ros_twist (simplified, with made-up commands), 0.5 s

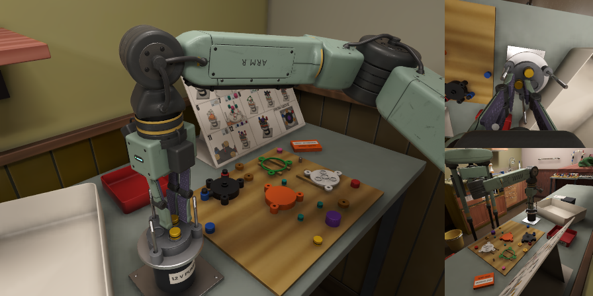R 587 294 915, 0 0 -100, -49 87 0, 17. Base. Camera 200 349 1237, 83 -31 -47, -36 -93 -2

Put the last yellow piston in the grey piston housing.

twist: {linear: {x: 0.000, y: 0.000, z: 0.025}, angular: {x: 0.00, y: 0.00, z: 0.00}}
gripper: {position: 0.020}
cmd_vel: {linear: {x: 0.000, y: 0.000}, angular: {z: 0.000}}
